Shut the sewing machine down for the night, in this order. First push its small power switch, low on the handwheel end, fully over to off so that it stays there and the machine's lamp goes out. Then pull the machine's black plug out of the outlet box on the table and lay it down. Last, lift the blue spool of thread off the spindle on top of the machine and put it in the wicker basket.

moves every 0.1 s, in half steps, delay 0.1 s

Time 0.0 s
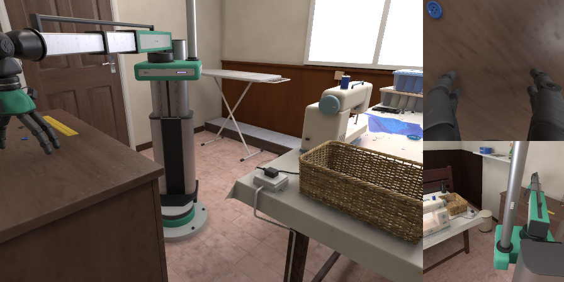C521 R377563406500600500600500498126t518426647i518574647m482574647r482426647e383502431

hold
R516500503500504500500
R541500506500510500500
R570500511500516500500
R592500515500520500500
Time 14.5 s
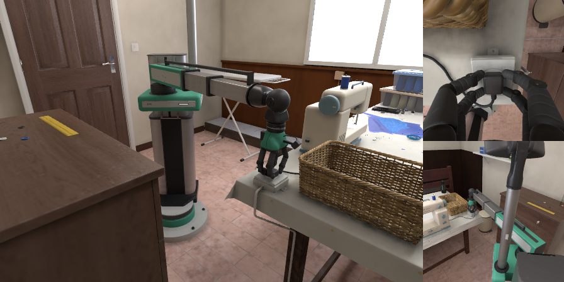C521 R551606449500600501428500430029t518478646i518523646m482522646r482478646e537544469

R500464500e500466500
R500474500e500474500
hold
hold
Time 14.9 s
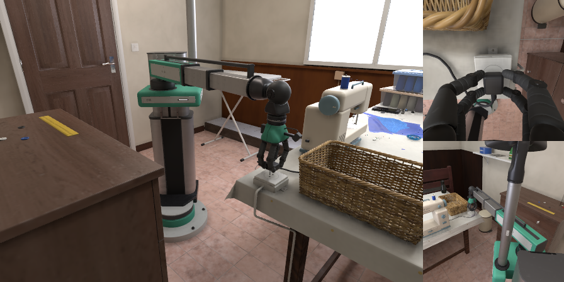C521 R551599449500600500428500430029t518478646i518523646m482522646r482478646e537538469

hold
hold
R515500510498500499500
R531500519497498496500
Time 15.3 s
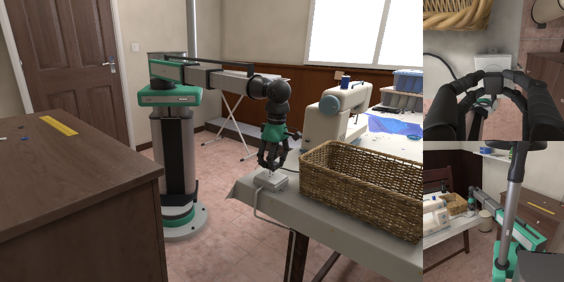C521 R551599449500600500428500430029t518478646i518523646m482522646r482478646e537538469

R546500529495498496500
R558500536494498495500
R563500539494498493500
R559498539494498493500
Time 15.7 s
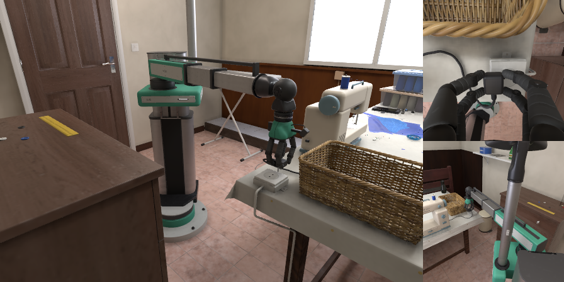C521 R561599454503600497429500429029t518478646i518523646m482522646r482478646e544538476

R549498532494498493500
R536498526
R518500513499498497500
hold
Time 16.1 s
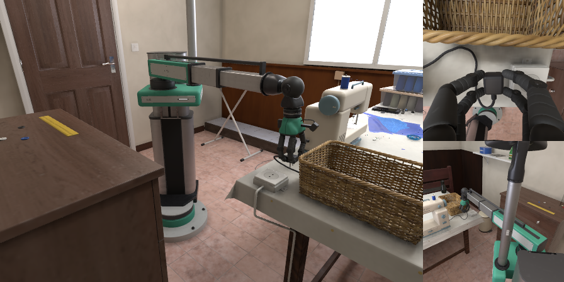C521 R572599462507600493430500428029t518478646i518523646m482522646r482478646e551538485

R500500500
hold
hold
R500510500e502510501
R500528500e502528501
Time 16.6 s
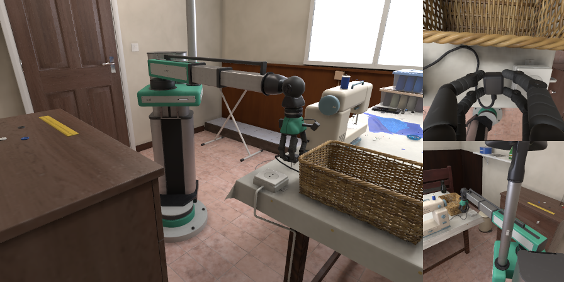C521 R573599462508599493431501428029t518478646i518523646m482522646r482478646e552538485

R500542500e502540501
R500544500e502544501
R500536500e502536501
R500520500e502522501
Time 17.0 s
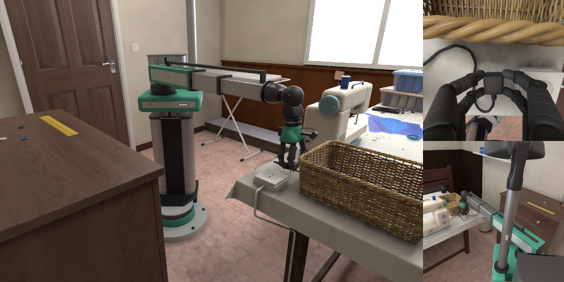C521 R572608462508599493431501428029t518478646i518523646m482522646r482478646e552545485

hold
hold
hold
hold
Rt500528487i500461479m500460479r500539479
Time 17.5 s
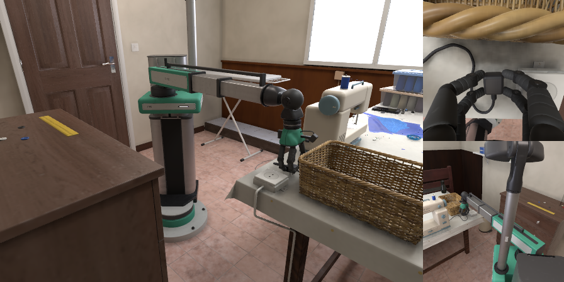C521 R572609462508599493431501428029t518478646i518523646m482523646r482478646e552548485

Rt500509497i500487496m500487496r500513496
Rt500499500i500501500m500501500r500499500
Rt500498500i500502500m500502500r500498500
Rt500497500i500502500m500502500r500497500
Rt500496500i500503500m500503500r500495500
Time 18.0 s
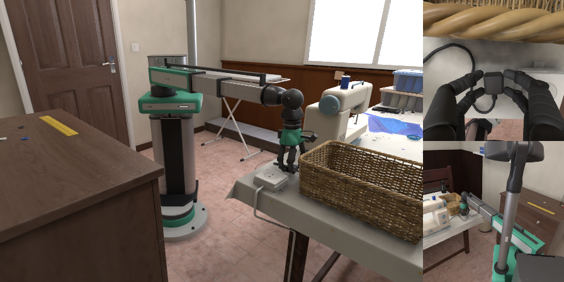C521 R572609462508599493431501428034t518475646i518526646m482526647r482476646e552548485

Rt500492500i500506500m500506500r500493500
Ri500506500m500507499r500494500
Rt500497500m500504500
hold
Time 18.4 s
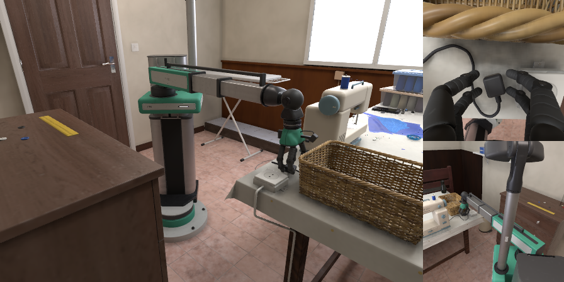C521 R573609462508599493431501428047t518467646i518531646m482532646r482469646e552548485

hold
hold
Rr500499500
R500492500e502492501
R500476500e502476501
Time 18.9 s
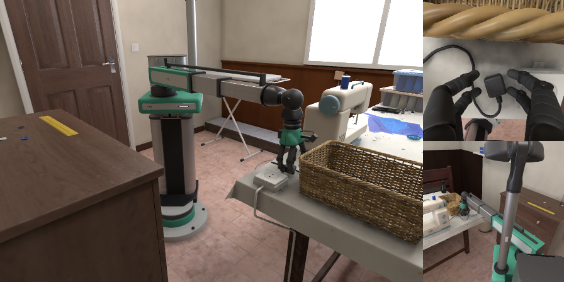C521 R572609462508599493431501428048t518468646i518532646m482533647r482468646e552548485

R500460500e502462501
R500448500e499456502
R500442500e499456502
R500444500e499458502
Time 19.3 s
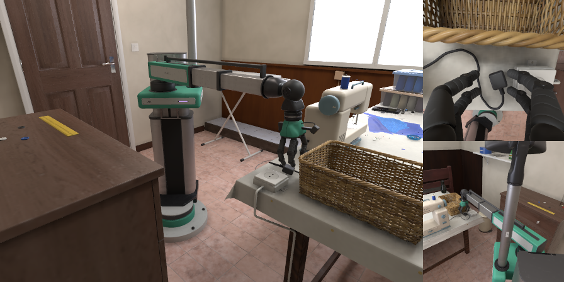C521 R573600462508599493431501428048t518468646i518532646m482533647r482468646e551541485

R500444500e502458501
R500444500e502458501
R500444500e502458501
R500450500e503458499
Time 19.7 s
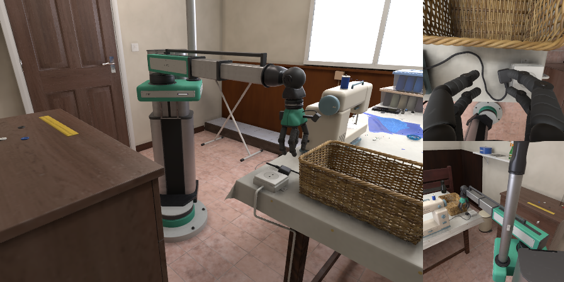C521 R573590462508599493431501428048t518468646i518532646m482533647r482468646e551530486

R500464500e504464497
hold
hold
Rt500499500i500501500
